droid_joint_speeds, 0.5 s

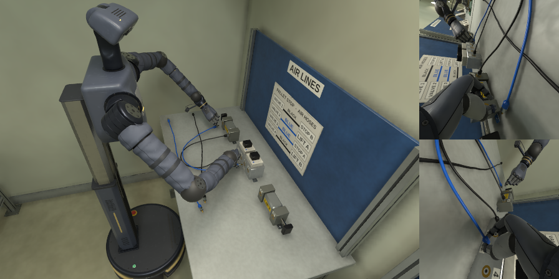R joints 42 32 -73 81 64 -27 -64, 572 -70 911, 55 1 -83, -3 100 0, 4, tips 16 34 124, 15 61 126, 7 45 63, -10 43 56, -22 42 51. L joints 65 58 -113 78 7 16 13, 556 325 911, 59 6 -81, -11 99 0, 2, tips 15 -34 124, 16 -58 125, 6 -43 74, -10 -40 65, -21 -39 59. Torso joints 886. Base. Camera 179 -910 1854, 20 74 -64, 97 -24 3

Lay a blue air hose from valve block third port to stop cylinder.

[0.00, 0.00, 0.00, -0.01, 0.01, 0.00, -0.01, 1.00, 0.000, 0.000, 0.000, 0.000, 0.000, 0.000, 0.000, 0.000, 0.000, 0.000, 0.000, 0.000, 0.000, 0.000, 0.000, -0.50, 0.01, 0.59, 0.05, 0.16, -0.43, -0.13, 0.88, 0.000, 0.000, 0.000, 0.000, 0.000, 0.000, 0.000, 0.000, 0.000, 0.000, 0.000, 0.000, 0.000, 0.000, 0.000, 0.000, 0.000, 0.000, 0.000]
